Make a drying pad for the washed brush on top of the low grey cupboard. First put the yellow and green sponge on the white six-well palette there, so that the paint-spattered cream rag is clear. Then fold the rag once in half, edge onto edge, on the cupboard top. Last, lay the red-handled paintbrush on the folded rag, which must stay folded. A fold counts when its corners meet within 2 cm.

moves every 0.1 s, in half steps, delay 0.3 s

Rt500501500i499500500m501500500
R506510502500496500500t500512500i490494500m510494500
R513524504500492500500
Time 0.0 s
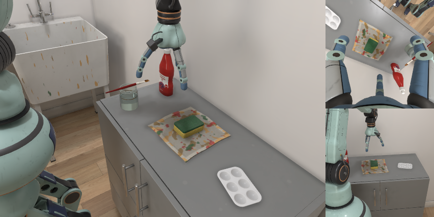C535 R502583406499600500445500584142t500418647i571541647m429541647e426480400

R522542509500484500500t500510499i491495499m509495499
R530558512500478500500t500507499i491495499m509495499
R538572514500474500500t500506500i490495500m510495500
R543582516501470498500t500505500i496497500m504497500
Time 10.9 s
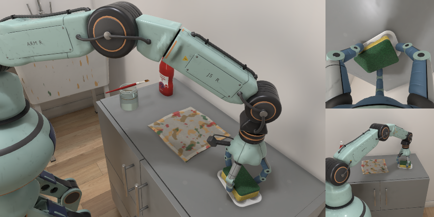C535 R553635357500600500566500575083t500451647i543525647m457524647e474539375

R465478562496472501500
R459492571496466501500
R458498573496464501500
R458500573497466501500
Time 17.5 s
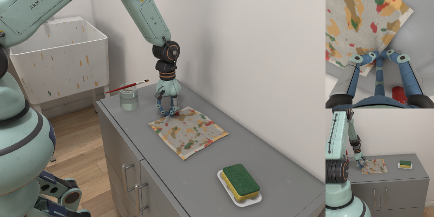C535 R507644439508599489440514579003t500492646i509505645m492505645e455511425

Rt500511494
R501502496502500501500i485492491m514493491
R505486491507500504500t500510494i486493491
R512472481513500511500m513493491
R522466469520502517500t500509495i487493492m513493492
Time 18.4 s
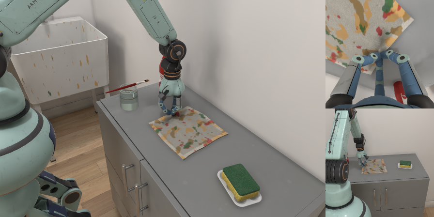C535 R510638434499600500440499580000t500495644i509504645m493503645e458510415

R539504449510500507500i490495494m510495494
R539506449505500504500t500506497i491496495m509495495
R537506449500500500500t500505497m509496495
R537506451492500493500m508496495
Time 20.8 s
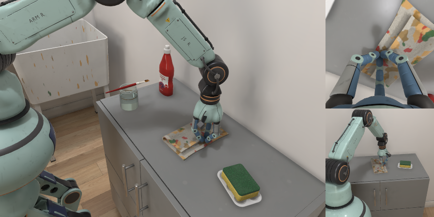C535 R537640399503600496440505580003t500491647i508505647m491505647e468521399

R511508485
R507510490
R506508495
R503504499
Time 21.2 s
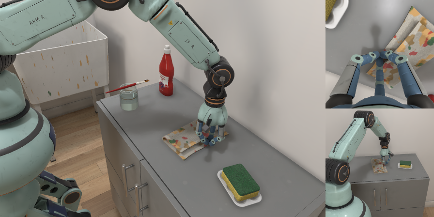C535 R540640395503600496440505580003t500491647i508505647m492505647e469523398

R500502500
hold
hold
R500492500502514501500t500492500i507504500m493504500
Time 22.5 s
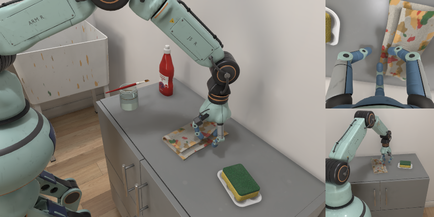C535 R539636396498600500479500598044t500470647i526515647m474515647e469523397

R491500516503532503500
R491500516503532503500
R491502514505534504500
R492506512505534504500
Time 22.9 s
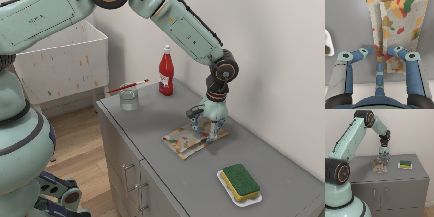C535 R537636400496600502501498600044t500470647i526515647m474515647e469522397

R494514506503534505500
R497518503503532505500
R500520500501520503500
R500518500
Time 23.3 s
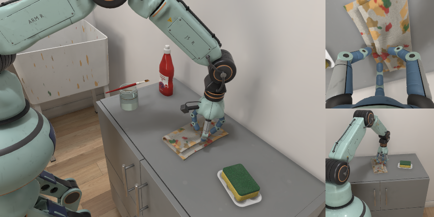C535 R535637403494600507529496595044t500470647i526515647m474515647e469523398

R500518500
R500516500
R500510500
R500504500
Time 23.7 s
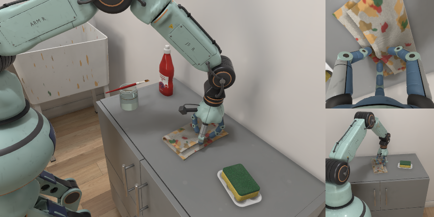C535 R535641403493599508538496592044t500470647i526515647m474515647e471525397

hold
hold
Rt500506500i496497500m504498500
hold
Rt500506500i495497500m504497500
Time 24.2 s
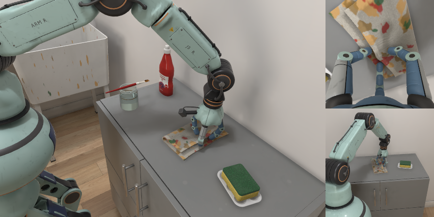C535 R535643403493599508538495592044t500470647i526515647m474515647e471526397

Rt500506500i495497500m504497500
Rt500506500i495497500m504497500
Rt500506500i495497500m504498500
Rt500506500i495497500m505498500
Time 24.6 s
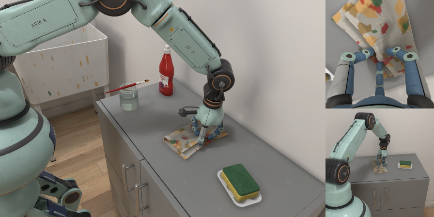C535 R535642403493599508538495592032t500477647i521512647m478512647e471526397

Rt500506500i495497500m505498500
Rt500506500i494497500m505497500
Rt500506499i494497499m505497499
Ri494497499m505497500
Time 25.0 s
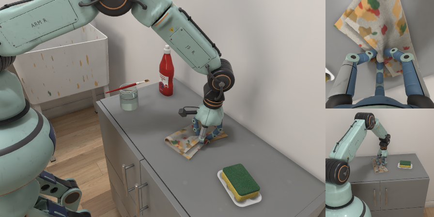C535 R535642403493599508538495592020t500485647i516509647m483510647e471526397

Ri495497499m505497500
hold
Rt500506497i492495496m507496496
Rt500514493i482490489m516491489
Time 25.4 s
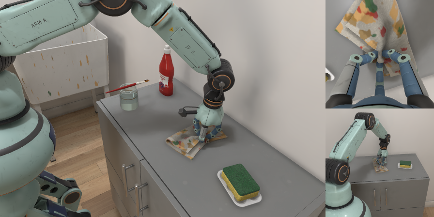C535 R535642403493599508538495592010t500489647i512507648m488507647e471526397

Rt500519490i477487484m521488485
Rt500516491i480488486m519489487
Rt500514492i481489487m517489488
Rt500513493i482489489m516490490
Ri483490489m515490490
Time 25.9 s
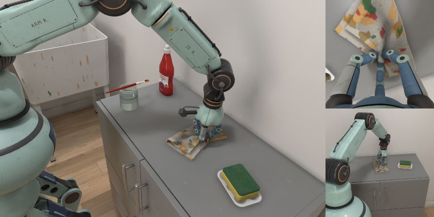C535 R535642403493599508538495592006t500491646i510506647m490507646e471526397

Rt500512493
Rt500509495i486491491m512492492
Rt500497498i498498496m501498497
Rt500483500i512506499m488506500
Rt500480501i516509500m484509501
Rt500481501i517511501m483510501
Rt500491500i509506501m491505500
Rt500497500m497502500
hold
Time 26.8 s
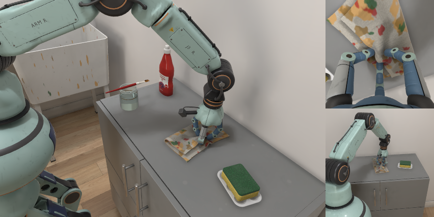C535 R535643403493599508538495592034t500474646i521512646m479512646e471526397

Rt500502500i497498500m503498500
Rt500506499i493496498m507496498
Rt500508498i490494497m510494497
Rt500506499i493496498m506496498
Rt500502500i498498500m502499500
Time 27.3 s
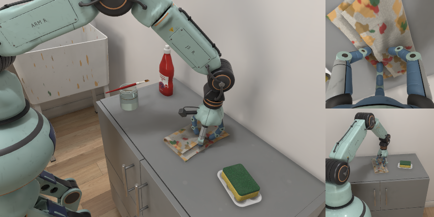C535 R535643403493599508538495592041t500471646i524514646m476514646e471526397

Ri501500501
Rm499501501
R499496502492500493500i501501501m498501501
R499492502485500487500t500499501i502501501m498501501
R497492501488500490500
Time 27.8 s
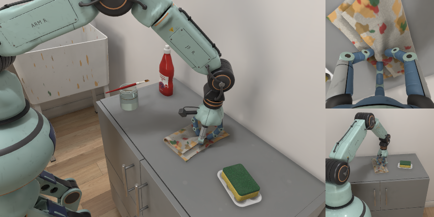C535 R535643403493599508538495592029t500476645i519511645m481511645e471526397

R499498502
hold
Rm499500501
Rt500501500i499500500m501499500
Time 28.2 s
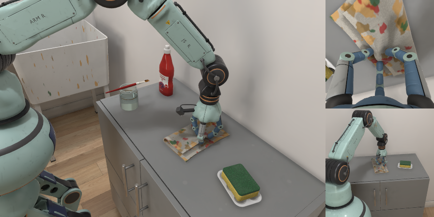C535 R535641403500600500538500593033t500475646i521512646m479512646e469522400

Rt500508497i490495496m510494496
Rt500517493i480489490m520489490
Rt500522489i474485483m526485483
Rt500517492i480488487m520489487
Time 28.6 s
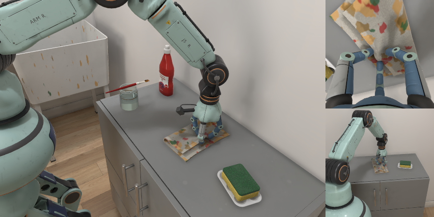C535 R535641403500600500538500593028t500477646i519511645m481511645e469523400

Rm517491489
Rt500512494
Rt500513494i482490489m518491489
Rt500513493
Rt500514493i481490488m518491488
R501494496500502500500t500515492i480489487m519490487
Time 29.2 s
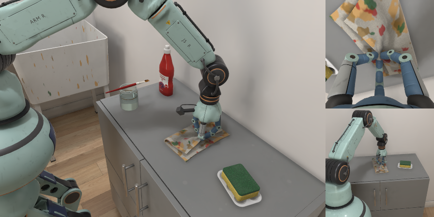C535 R535641403500600500538500593005t500488642i509504642m491504642e469523400

R505490491500504500500
R506492487500504500500i480489486m520490486
R505496483500504500500t500516491
R507498483500504500500
R507502485498504499500
R506506487498504499500i479489485m521489485
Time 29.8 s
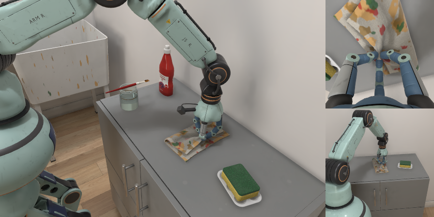C535 R536640401500600500540500592005t500488643i509504642m491504642e469522399

R506508489500504500500
R502508492
hold
R500502500t500516491
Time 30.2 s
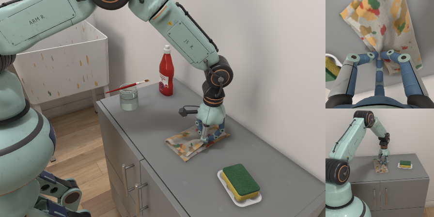C535 R537640398500600500542500591005t500489643i509504642m491504643e469523398

hold
hold
hold
R501500498t500514492i481490487m519490487
R503500497t500503497i493497495m506497495
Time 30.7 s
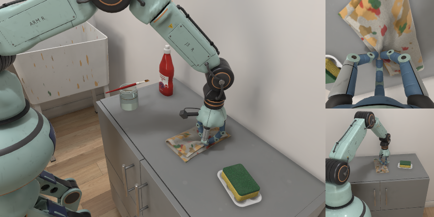C535 R538641397500600500543500590005t500489643i509504643m491504643e470524397

R504500495t500488502i510506502m490507502
R506500495t500482503i517510504m483511504
R506500495t500481503i518511504m482512504
R504500493t500490501i511507502m489507502
R504500493t500498501i504503501m496502501
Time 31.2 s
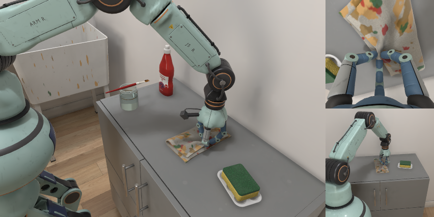C535 R538641396500600500543500590015t500483644i513507643m488507643e470525397

R504496495t500501500
R503484497500496500500
R500470500500490500500
R492454506500484500500
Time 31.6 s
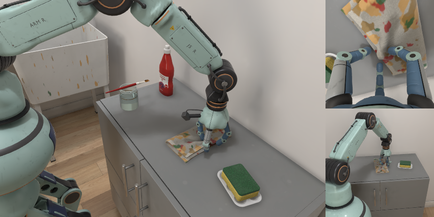C535 R539641395500600500543500590045t500469647i527515647m474515647e471525396

R481446513500478500500
R470454522500478500500
R464468528500480500500
R469480526500484500500
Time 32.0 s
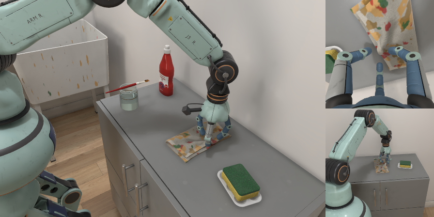C535 R538632396500600500532500595045t500470646i527515647m474515647e467518396

R480488517499490502500
R489494509
R494498505500498500500
hold
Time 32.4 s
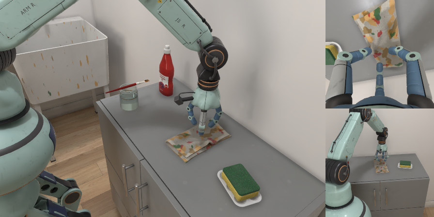C535 R531627401500600500521500598045t500470646i527515647m474515647e462511399

hold
hold
R514508490
R525516481
R536524472
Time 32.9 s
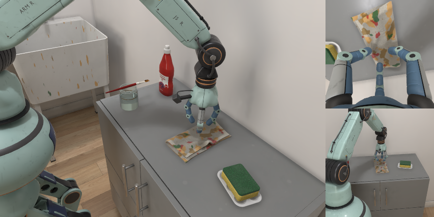C535 R531627402500600500520500598045t500470646i527515647m474515647e462510400

R542526467
R539530468
R533530475
R519526485
